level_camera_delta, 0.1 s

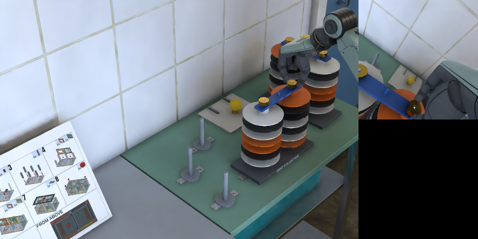R 311 960 1502, 0 100 1, -66 -1 75, 13, tips 14 33 148, 21 76 150, 8 54 75, -14 52 67. Base. Camera 1213, -2 59 81, 100 3 0

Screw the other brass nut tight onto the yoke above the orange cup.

R499500499499490500487t507513498i502489497m500499511r501497510 B500500500
